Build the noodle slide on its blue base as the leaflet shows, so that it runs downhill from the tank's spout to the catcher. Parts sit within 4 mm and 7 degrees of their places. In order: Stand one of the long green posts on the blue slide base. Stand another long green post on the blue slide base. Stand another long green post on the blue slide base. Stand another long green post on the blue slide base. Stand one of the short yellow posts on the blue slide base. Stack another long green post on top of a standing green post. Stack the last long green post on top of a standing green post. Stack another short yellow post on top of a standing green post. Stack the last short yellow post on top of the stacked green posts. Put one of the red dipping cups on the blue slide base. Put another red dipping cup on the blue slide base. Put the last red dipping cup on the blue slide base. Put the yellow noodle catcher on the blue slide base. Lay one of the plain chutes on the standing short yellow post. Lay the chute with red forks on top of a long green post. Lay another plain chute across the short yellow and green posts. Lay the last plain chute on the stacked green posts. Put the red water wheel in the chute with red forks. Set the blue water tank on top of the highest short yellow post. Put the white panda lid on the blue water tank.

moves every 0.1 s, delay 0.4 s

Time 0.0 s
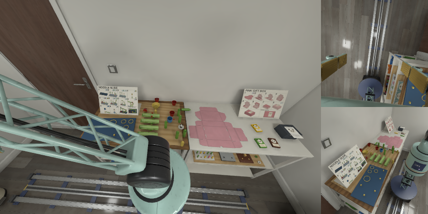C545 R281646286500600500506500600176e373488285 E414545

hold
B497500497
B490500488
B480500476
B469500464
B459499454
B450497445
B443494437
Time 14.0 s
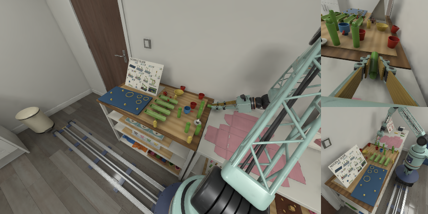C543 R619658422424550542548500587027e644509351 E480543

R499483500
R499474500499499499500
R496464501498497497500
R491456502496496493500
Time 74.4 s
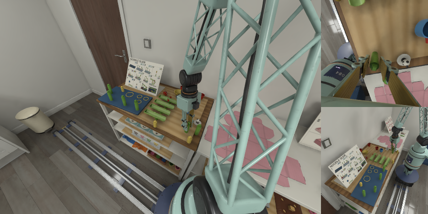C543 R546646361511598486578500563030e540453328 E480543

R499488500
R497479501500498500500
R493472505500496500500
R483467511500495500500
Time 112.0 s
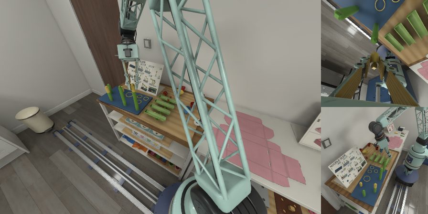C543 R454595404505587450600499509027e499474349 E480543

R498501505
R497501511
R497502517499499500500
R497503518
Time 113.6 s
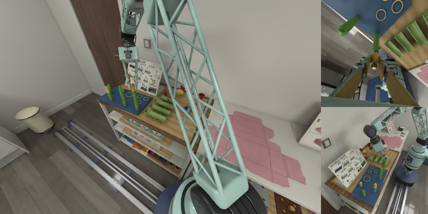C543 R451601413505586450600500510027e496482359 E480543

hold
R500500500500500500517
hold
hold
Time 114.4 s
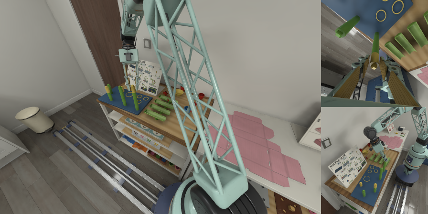C543 R451604413505586450600500510044e495483359 E480543

R500490500
R500481500
R500472500
R504464500
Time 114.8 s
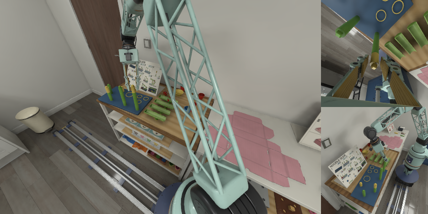C543 R451604413505586450600500510044e495483359 E480543

R513459501500501500500
R527468502501503499500
R541488504502503499500
R549507505501503499530
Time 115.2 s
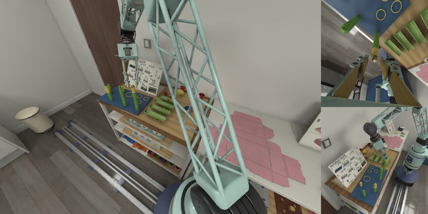C543 R451596413505586450600500510044e496481357 E480543

R552517506501503500500
R550521506502503499500
R550522505502502499500
R549523505503502498500
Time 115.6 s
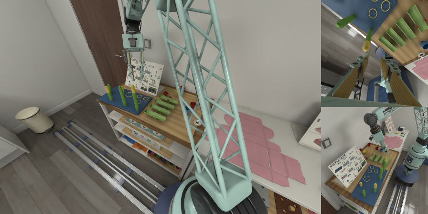C543 R464585414504588452600499506044e504474352 E480543

R550522505503502498500
R548521504503502498500
R549523506503502498500
R549523506503503498500
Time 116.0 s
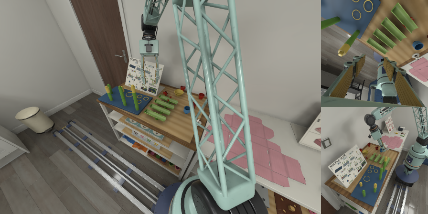C543 R486594417501589453600500501074e516471353 E480543

R549522505503503499500
R549522505503502499500
R549522505504502498500
R549522505503502498500
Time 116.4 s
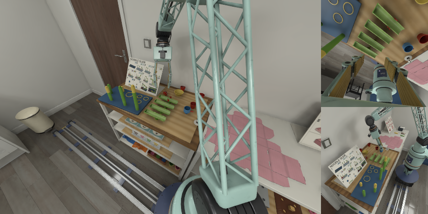C543 R504602418500590456600499498074e526470354 E480543

R549522505503503498500
R549523506503503498500
R549522505503502498500
R549522506503502498500
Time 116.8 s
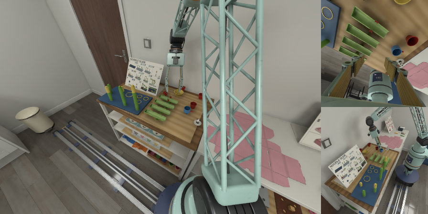C543 R527613421497591459600500492074e536471356 E480543

R549522505503503498500
R546523505503503499500
R542524505503502499500
R533524504503501498500
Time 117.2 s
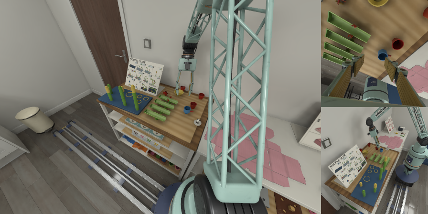C543 R548622423496592462599500488074e547473360 E480543

R523524502502501498500
R513521502502501498500
R506516502
R501509501
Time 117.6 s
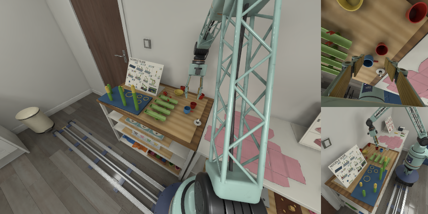C543 R567632425493593465599501483074e559477364 E480543

R500505500501500499500
hold
R500499500
hold
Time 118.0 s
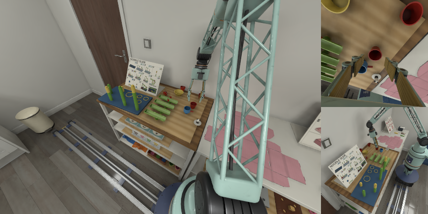C543 R572640426494594466598500482074e563481368 E480543

R500503499
R499509498501500499500
R499515497
R499518498501500499500
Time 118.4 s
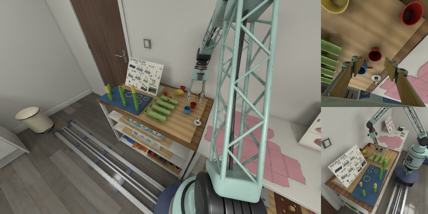C543 R572641426494594467598499482074e563481368 E480543

R500517500
R500513500
R501507500
R500503500
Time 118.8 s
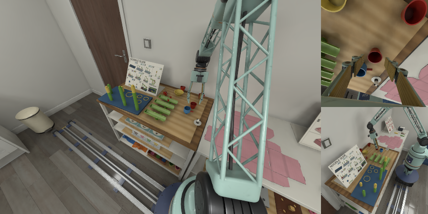C543 R572644425495594467598499482074e563482369 E480543

hold
R500500500501500500476
hold
R500500500500500500500
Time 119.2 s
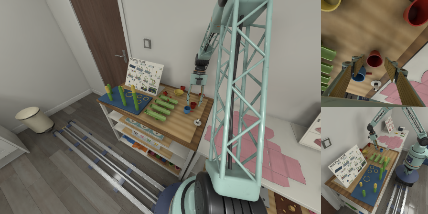C543 R572650425496595468598498482074e563484371 E480543

hold
hold
hold
R500499500
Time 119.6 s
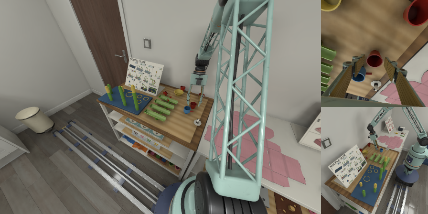C543 R572650425496595468598499482065e563484371 E480543

R500494500500500500496
R499487500500500501500
R497477500
R492470501
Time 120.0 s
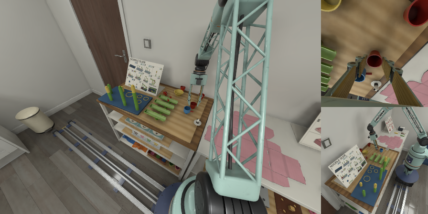C543 R572650425496595468598498482054e563484371 E480543

R479465503
R467466505
R456471507
R449480509
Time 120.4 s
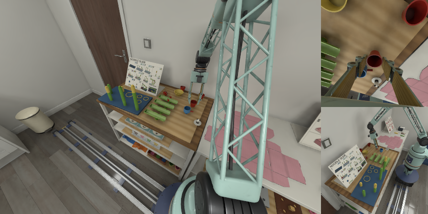C543 R571643425495595469598499482054e562481368 E480543

R444488509498501501500
R442494508
R442497509
R442499509
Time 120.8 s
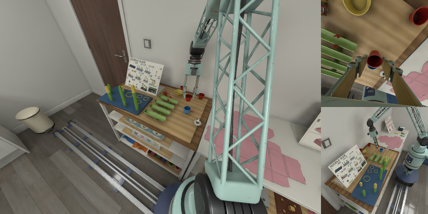C543 R556630427496595469598498482054e554475362 E480543

R443499509
R442499508500501503500
R442499509
R442500509
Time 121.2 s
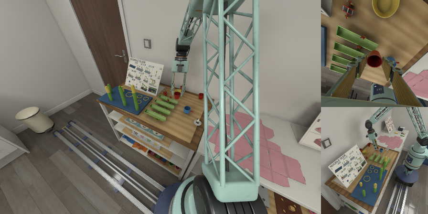C543 R535627430496594467598497482054e542476364 E480543

R442500509
R443499509500500502500
R443501509
R444504509
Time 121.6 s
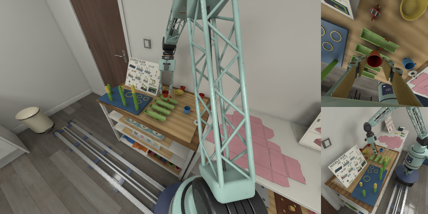C543 R508626434495594467598498481054e529479366 E480543

R448510508500501502500
R456516507
R469521505500501502500
R480524503
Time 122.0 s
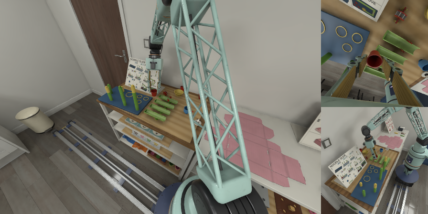C543 R484626438495594467598498482054e516484368 E480543

R491521502
R497515501
R500507501
hold
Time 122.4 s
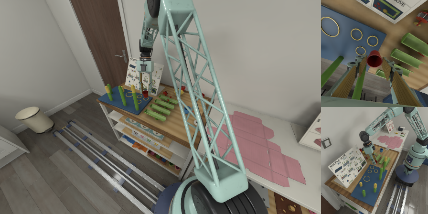C543 R467632440495594466598498481054e506491373 E480543

hold
hold
R494500498
R487501497
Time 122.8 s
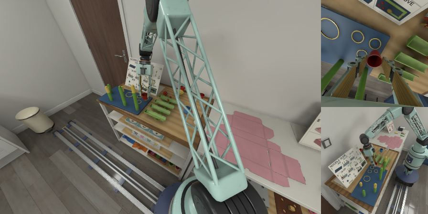C543 R466637441493594466598500481054e504495375 E480543

R479502495
R475503495
R475503495
R478504495
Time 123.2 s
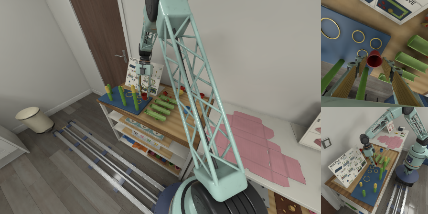C543 R464637440493594467598500481054e504494375 E480543

R484507496
R490509497
R495509499
R499507500
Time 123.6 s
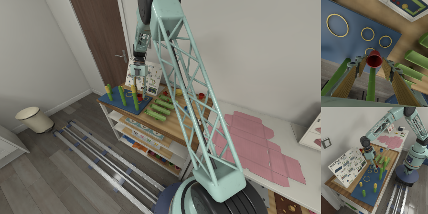C543 R454639438494594467598499481054e498496374 E480543

R500506501
R500506500501500500500
R500506500
R500505500
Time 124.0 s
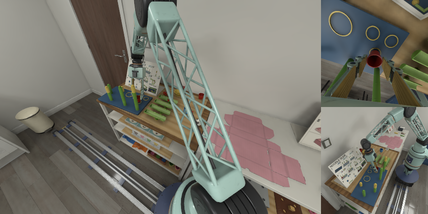C543 R450642437494594466598500481054e495498375 E480543

R500505500
hold
hold
hold
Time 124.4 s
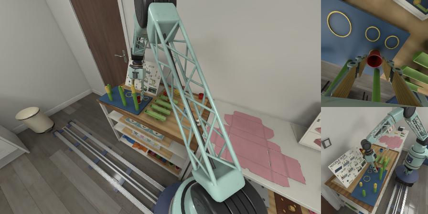C543 R451644437494594467598500481054e495499375 E480543

R500496501
R504489502
R516485504
R527487506
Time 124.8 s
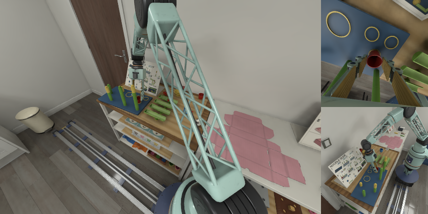C543 R451644437494594467598500481054e495499375 E480543

R530491506499500501500
R526493505
R518496504499500499500
R512497503
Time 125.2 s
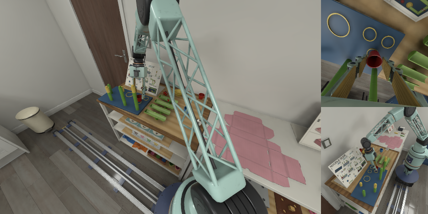C543 R455640438494594468598500481054e497497374 E480543

R506499502
hold
hold
hold
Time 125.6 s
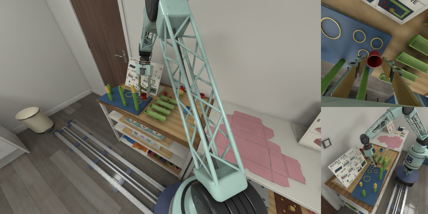C543 R465638440492594467598501481054e504494375 E480543

R493500498
R487501497
R479502495500500498500
R475503495
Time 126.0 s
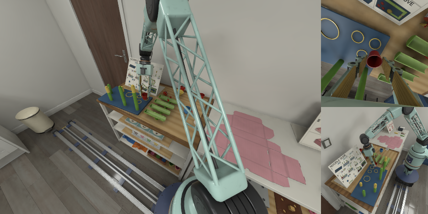C543 R466637441494594467598500481054e505494375 E480543

R475504495
R479505495500500500500
R484508496500500500500
R490509498
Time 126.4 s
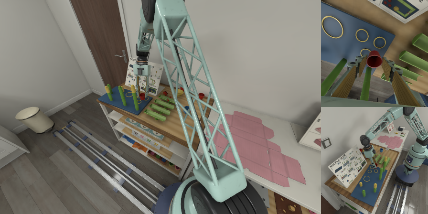C543 R459638439495594466598499481054e501495375 E480543

R495509499
R499507500
R500507500
R500507500
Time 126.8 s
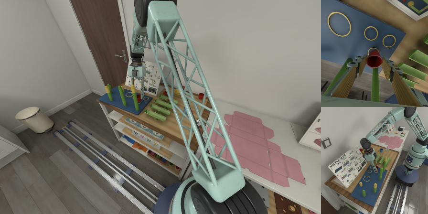C543 R451641437497594467598497481054e495498374 E480543

R500506500
R500505500
R500505500
hold
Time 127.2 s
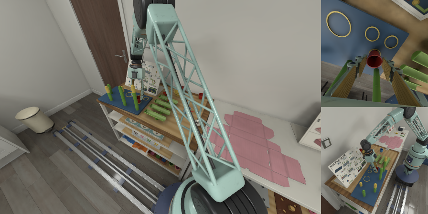C543 R451644437496594466598498481054e494499375 E480543

R499504500500500500500
hold
R499502500
R500496501
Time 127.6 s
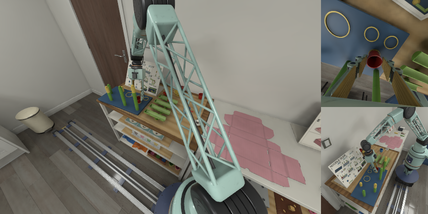C543 R451645437496594466598497481054e494500376 E480543

R504489502
R516485504500500501500
R527486506500500502500
R529490506
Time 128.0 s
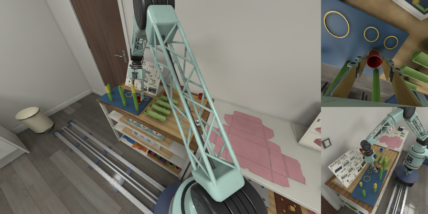C543 R451645437496594466598497481053e494500376 E480543

R525492506499500501500
R518495504499500500500
R513497503
hold
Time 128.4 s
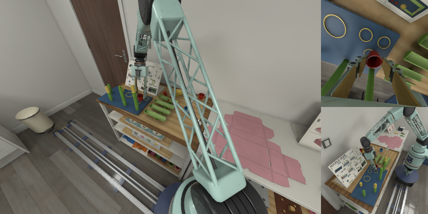C543 R459639439494594467598499481053e498496375 E480543

hold
R500500500
hold
R499500500
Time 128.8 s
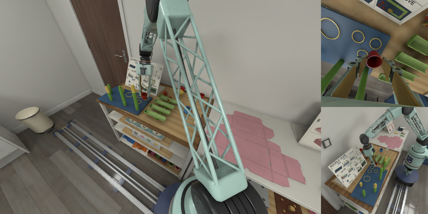C543 R466637441493594466598500480053e505495375 E480543

R494500498
R487501497500500499500
R480502496500500498500
R475504495500500497500
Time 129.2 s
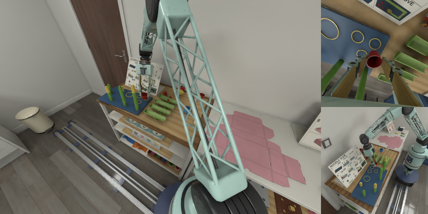C543 R466637441494594466598500481053e504495375 E480543

R475505495
R478506495499500499500
R485507497499500499500
R490509498
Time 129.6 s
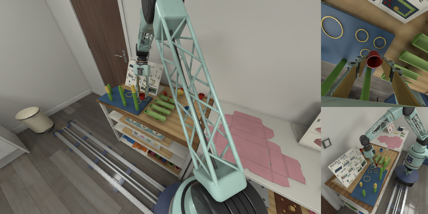C543 R460638439495594466598498481053e501496375 E480543

R496509498
R499508499
R500507500
R500507501
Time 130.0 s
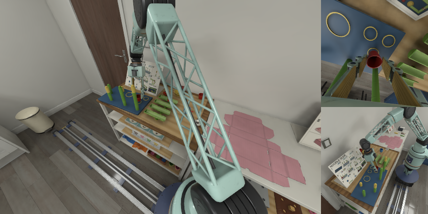C543 R451641438498594465598495481053e494499375 E480543

R500506501
R500504500
R500504500
hold
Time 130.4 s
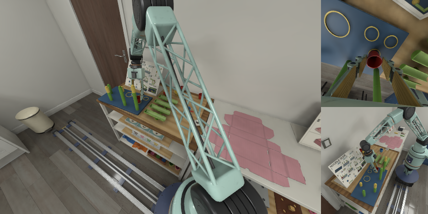C543 R451644437498594465598495481053e493501376 E480543

hold
R501496501
R505489501
R516485503501500502500
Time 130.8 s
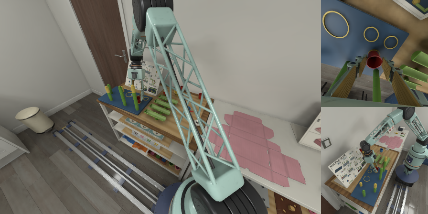C543 R451645437498594465598495481053e493502377 E480543

R526486506501500503500
R529489507500500503500
R526492505500500502500
R518495504500500501500
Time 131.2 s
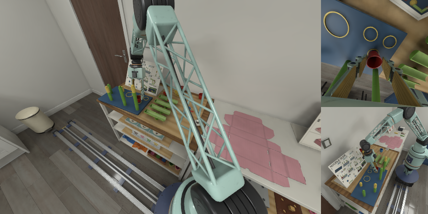C543 R452643437498594465598495481053e494500376 E480543

R512496503
R505498501
hold
R500500500
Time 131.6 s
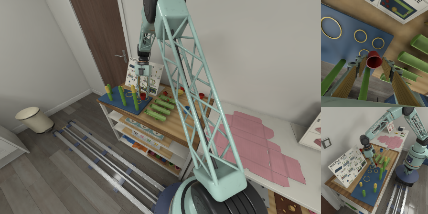C543 R463638440494594466598500481053e502495375 E480543

hold
R499500500
R494501499500500499500
R487502497500500497500
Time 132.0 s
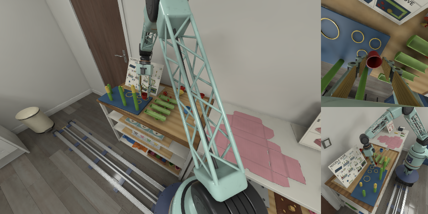C543 R466637441494594466598500481053e505495375 E480543

R479503495499500494500
R475504495499500493500
R475506495498500493500
R479506496499500495500
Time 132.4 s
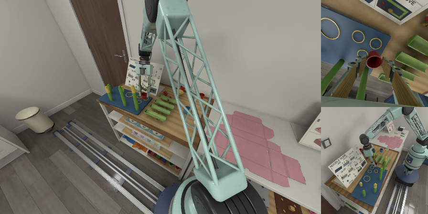C543 R465637441494594466598500481053e504495375 E480543

R484508497499500496500
R490510498499500497500
R495510499
R499507499
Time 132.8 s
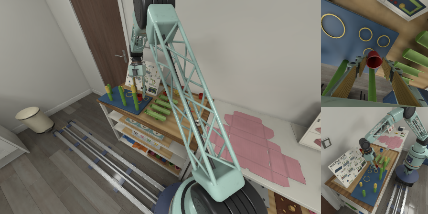C543 R454639438504593464597489481053e494499376 E480543

R500506500
R500507500
R500507500
R500505500
